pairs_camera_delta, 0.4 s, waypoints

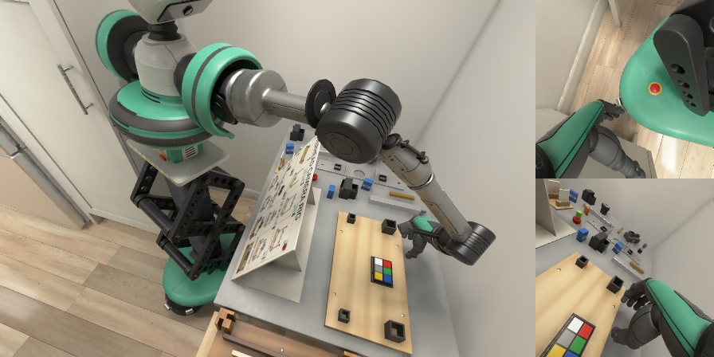R 385 181 665, -3 70 72, 29 -68 67, 46, tips 15 17 125, 21 78 126, 4 78 125, -12 78 122, -27 80 109. L -447 129 1362, -48 85 22, -63 -16 -76, 96, tips 15 12 123, 21 -106 124, 4 -106 125, -13 -107 122, -28 -104 102. Base. Camera 1484, 3 -70 -72

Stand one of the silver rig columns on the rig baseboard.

R: position x=+82 y=-70 z=+72 rotation rx=-0.2 ry=-1.1 rz=-2.1 grip=-1 middle middle_x=+0 middle_y=+0 middle_z=+0 ring ring_x=+0 ring_y=+0 ring_z=+0 little little_x=+0 little_y=+0 little_z=+0 | L: position x=+0 y=+0 z=+0 thumb thumb_x=+0 thumb_y=+0 thumb_z=+0 index index_x=+0 index_y=+0 index_z=+0 middle middle_x=+0 middle_y=+0 middle_z=+0 | base forward=+0 left=+0 turn_left=+0.0
